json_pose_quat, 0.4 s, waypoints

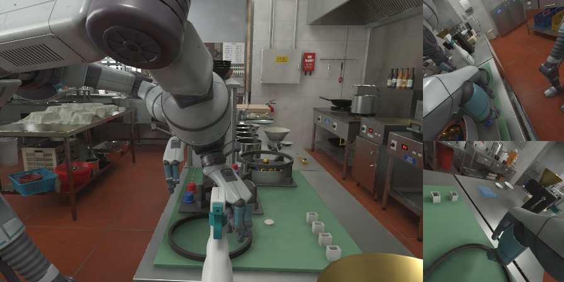R 648 -184 82, 1 -1 -100, 39 -92 1, 13, tips 21 34 153, 23 81 155, 9 54 92. L 480 123 87, -1 0 -100, 4 100 0, 13, tips 21 -34 153, 23 -82 155, 9 -54 93. Camera 530 -848 466, 8 97 -22, 100 -9 1
{"right": {"position": [0.648, -0.184, 0.082], "rotation": [0.005, 0.980, 0.200, 0.002], "gripper": 0.013, "thumb": [0.021, 0.034, 0.153], "index": [0.023, 0.081, 0.155], "middle": [0.009, 0.054, 0.092]}, "left": {"position": [0.480, 0.123, 0.087], "rotation": [0.007, -0.022, -1.000, -0.001], "gripper": 0.013, "thumb": [0.021, -0.034, 0.153], "index": [0.023, -0.082, 0.155], "middle": [0.009, -0.054, 0.093]}}

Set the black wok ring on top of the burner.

{"right": {"position": [0.638, -0.196, 0.056], "rotation": [0.005, 0.980, 0.199, -0.001], "thumb": [0.021, 0.035, 0.153], "index": [0.023, 0.081, 0.154], "middle": [0.009, 0.054, 0.093]}, "left": {"position": [0.541, 0.034, 0.073], "rotation": [0.002, 0.175, -0.985, 0.010], "gripper": 0.014, "index": [0.022, -0.082, 0.155], "middle": [0.009, -0.054, 0.092]}}
